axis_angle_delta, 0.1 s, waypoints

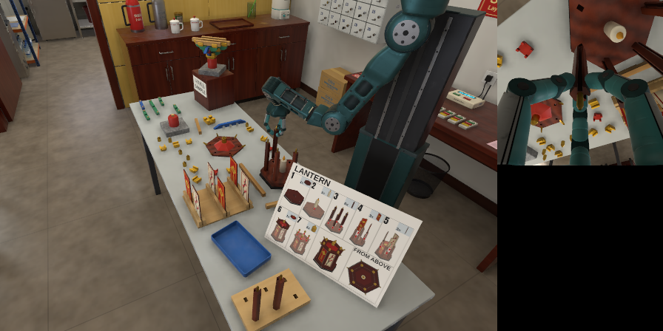R 120 -396 198, 0 0 -100, 96 28 0, 13, tips 0 -15 151, 13 8 151, -13 7 151. Base. Camera 963 339 896, -53 -57 -62, -74 67 2

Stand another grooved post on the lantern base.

position: 0.0 0.0 -0.8; rotation: -0.33 -0.65 -0.69 0.3; gripper: 1.2; thumb: 0.0 2.3 -1.3; index: -2.8 -1.6 -2.1; middle: 2.9 -1.6 -2.2
base: 0.1 0.0 0.0
